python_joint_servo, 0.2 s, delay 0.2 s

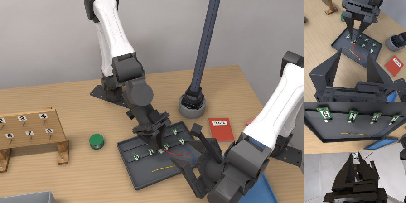R joints 47 -12 132 16 75 -14, 272 -24 90, 27 67 -69, -92 38 1, 17. L joints 17 9 112 61 38 86, 293 60 149, -25 -75 -61, -94 33 -2, 75. Camera 732 169 795, -64 -29 -71, -41 91 0
right.servo_j([0.819, -0.205, 2.301, 0.274, 1.309, -0.247])
right.gripper.move(0.017)
left.servo_j([0.295, 0.153, 1.958, 1.070, 0.656, 1.499])
left.gripper.move(0.075)

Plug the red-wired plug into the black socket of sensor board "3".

right.servo_j([0.822, -0.188, 2.183, 0.558, 1.432, -0.152])
right.gripper.move(0.012)
left.servo_j([0.294, 0.153, 1.957, 1.071, 0.656, 1.497])
